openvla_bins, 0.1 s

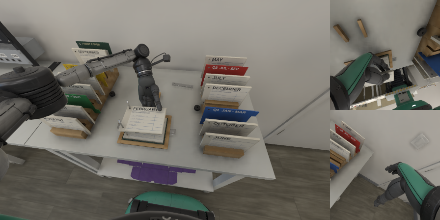R 451 -45 278, 1 59 81, 13 -80 58, 96, tips 15 -12 123, 21 106 124, 4 106 125, -13 107 122, -28 104 102. L -20 -2 488, 33 77 -54, 4 -59 -81, 2, tips 15 -38 124, 24 -54 125, 6 -56 125, -10 -43 56, -22 -42 51. Base. Head 8 45. Camera 464, -2 -59 -80

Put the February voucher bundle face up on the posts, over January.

128 128 128 128 128 128 255 128 128 128 128 128 128 128 128 128 128 128 128 128 128 128 128 128 129 125 135 123 0 128 128 128 128 128 128 128 128 128 128 128 128 128 128 128 128 128 128 128 128
